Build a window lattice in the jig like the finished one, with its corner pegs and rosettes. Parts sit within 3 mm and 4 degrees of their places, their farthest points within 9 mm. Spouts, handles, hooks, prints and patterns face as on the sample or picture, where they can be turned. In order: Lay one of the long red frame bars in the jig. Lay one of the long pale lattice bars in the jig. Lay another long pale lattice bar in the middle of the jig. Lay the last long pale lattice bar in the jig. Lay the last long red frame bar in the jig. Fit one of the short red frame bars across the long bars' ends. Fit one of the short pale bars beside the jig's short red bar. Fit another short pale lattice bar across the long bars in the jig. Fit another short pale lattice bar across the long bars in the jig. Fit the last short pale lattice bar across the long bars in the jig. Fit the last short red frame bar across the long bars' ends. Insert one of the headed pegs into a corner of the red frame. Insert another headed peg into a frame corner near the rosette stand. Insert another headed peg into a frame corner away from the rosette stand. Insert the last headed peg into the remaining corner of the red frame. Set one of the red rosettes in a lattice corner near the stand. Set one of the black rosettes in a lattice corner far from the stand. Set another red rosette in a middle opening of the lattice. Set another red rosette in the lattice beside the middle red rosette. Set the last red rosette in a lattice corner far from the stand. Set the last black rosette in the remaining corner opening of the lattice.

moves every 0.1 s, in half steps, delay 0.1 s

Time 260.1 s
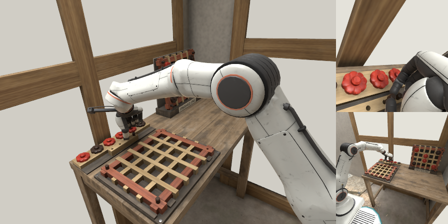C526 R446618433497600506488494599000t525550654i526580657m509561593r486558583l470558575e535532331

R572480480
R592490476
R600496474i501496498m500502498r499502499l500501499
R601500472
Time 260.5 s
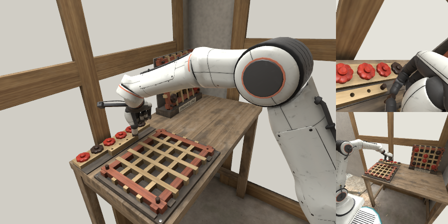C526 R465615428496600506488493599000t525550654i526580657m509563590r486559580l469559573e548523323

R602500470
R602498470
R601498472
R601500472
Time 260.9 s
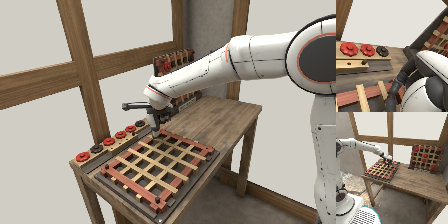C526 R484615422496600507488493599001t525550654i526580657m509564589r486560580l469560573e562516312

R603500473
R601498472499500497500
R601498472
R602500470
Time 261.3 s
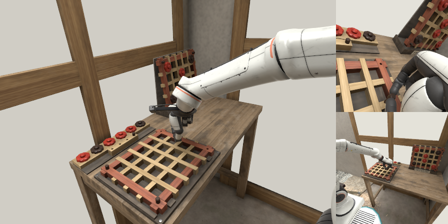C526 R506615415496600507487493599001t525550654i526580657m509564589r486560580l469560573e574514299

R598500473
R592498476
R582500476
R557508484
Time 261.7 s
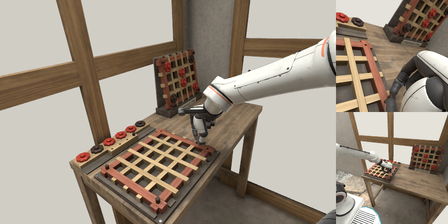C526 R529615408496600507488493599001t525550654i526580657m509564589r486560580l469560573e581514285

R533516493
R514512497
R504504498
hold
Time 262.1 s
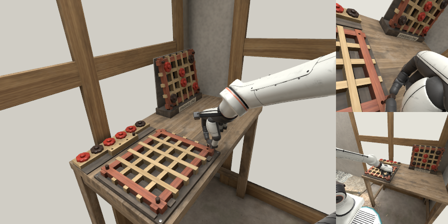C526 R534618407497600507488493599001t525550654i526580657m509564589r486560580l469560573e582515283

hold
hold
hold
R499500502
hold
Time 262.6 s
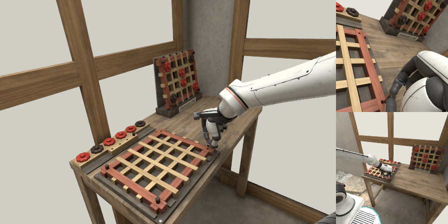C526 R534618407497600506488493599001t525550654i526580657m509564589r486560580l469560573e582515284

hold
hold
R499504502501500498500
R498510503
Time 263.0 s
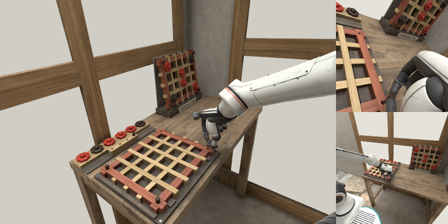C526 R533618408498600507488493599001t525550654i526580657m509564589r486560580l469560573e581515284

R497512501501500498500
R500508500
R500504500
R500504500
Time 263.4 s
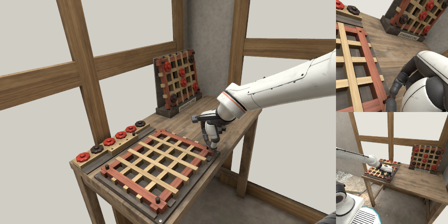C526 R533620408499600507488493599001t525550654i526580657m509564589r486560580l469560573e581514286

hold
R502502501
hold
hold
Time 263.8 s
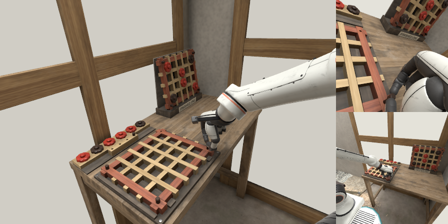C526 R533621408499600507488493599001t525550654i526580657m509564589r486560580l469560573e581514286

hold
R499502497
hold
R500504500
hold
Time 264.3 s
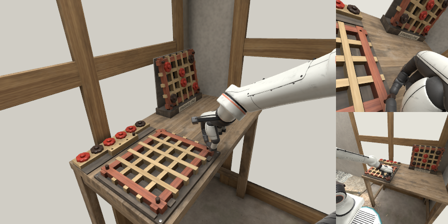C526 R533621408499600507488493599001t525550654i526580657m509564589r486560580l469560573e581514286

hold
hold
Rt500502500i500498499
Rt500499500i500499500
Ri500501500
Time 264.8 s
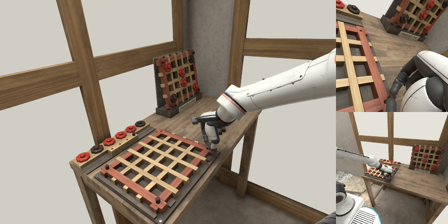C526 R533621408498600507488493599001t525550654i526581656m509564589r486560580l469560573e581514286

Rt500498500i500502500
Rt500498500i500503500
Rt500497500i500503500
Rt500496500i499506500m500498506r500499502l501497503
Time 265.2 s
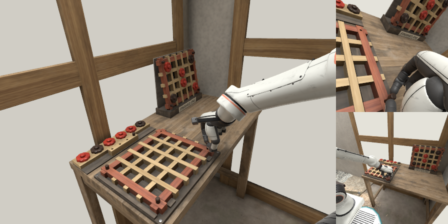C526 R533621408499600507488493599006t524547654i526584657m509564589r486560580l469560573e581514286

Rt500498501m500499508r500497509l500498504
Rm500499508l501497508
Rm499500509r500499505l501499504
Rm499499508r500500503
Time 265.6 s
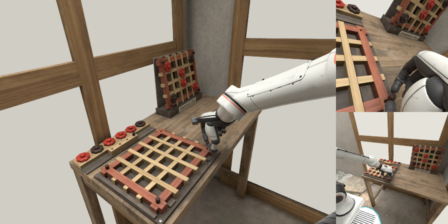C526 R533621408499600507488493599009t524545655i525589657m509562601r486557588l469556580e581514286

Rm500500503r500500503l500500502
R500494500m500500503
R500484500r500500503l500500502
R500476500t500505500i500495500m500500503r500500503l501499504
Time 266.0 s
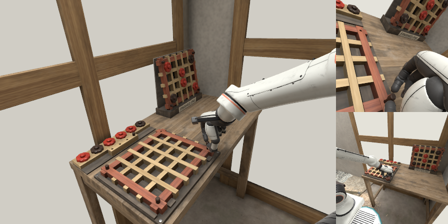C526 R533619408499600507488493599009t524545655i525589657m509562604r486557592l469556582e581514285

R500474500l501499503
R500480500i501495500
R500490500t500503500i501495500
Ri501495500
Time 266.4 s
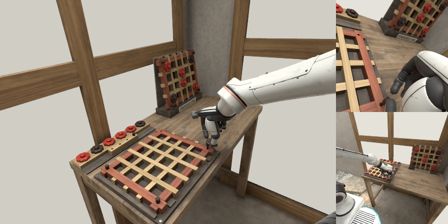C526 R533616408499600507488493599001t524550655i526584657m509562605r486557594l470555584e582515284

Rt500502500i500495500
R500502500t500503500i500495500
Rt500504500i500495500
R500504500t500504500i501494500
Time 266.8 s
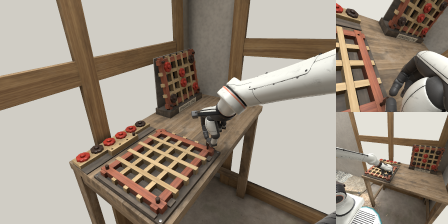C526 R533616408499600507488493599000t524553655i526578657m509562605r486557594l470555584e582515284

R500508500t500504500
R500512500t500504500
R503516499t500501499i500498499
R503520499t501508495i501491495m500500497r500500497l501501498
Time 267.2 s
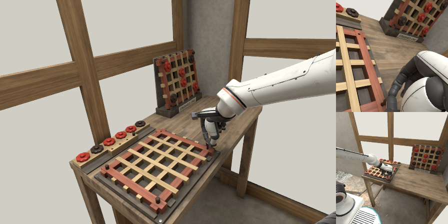C526 R533618408498600507488492599000t524557655i527574657m509562605r486557594l470555584e581514285

R503524499t502515492i503485491m500499495r500500496l501501496
R504530498t503519490i504482489r500500496
R504534498m500500495r500500496l501501496
R501536498i503484491m500500495r500500496l501501497
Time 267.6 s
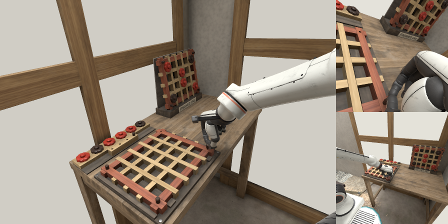C526 R533621408498600508488492599000t524557653i527572654m509561600r486557589l470556580e581514286

R501536498r500501496l501501497
R501530498m500500496r500501496l500501497
R500530496m500500496r500501496l500501497
Rm500500496r500501496l500501497
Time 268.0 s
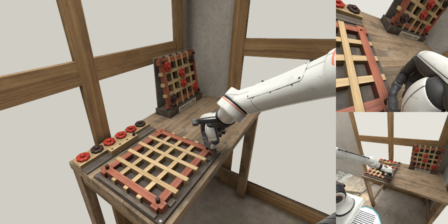C526 R533623408498600508487492599000t523558652i528572654m509562594r486558584l470558576e580514288

R507530497m500501496r500501496l500501497
R507528500m500501497l500501497
R504528500m500502498r499502498
R502528501m500502498r499502498
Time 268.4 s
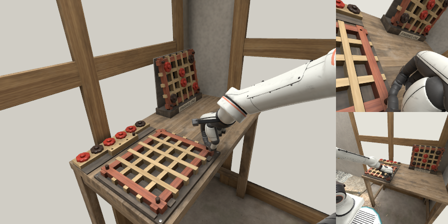C526 R533623409498600508487492599000t523558652i528572654m509563590r486560580l469559572e580514288

R503528499
Rr500501499
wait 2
R504508498
R504486498t504517492
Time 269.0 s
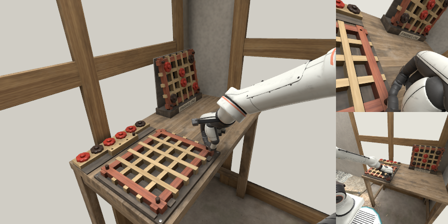C526 R533623408498600507487493599000t523558653i528572654m509564589r486561579l469559572e580514287

R503468499t503514492i502487492m500500498r500502498l500501499
R500458500t503510494i502491495m500501496r500501497l499501497
R498472499500500500500t502505497i501496498r500501497
Rt500500499i499501500m500501496r500501497l499501498
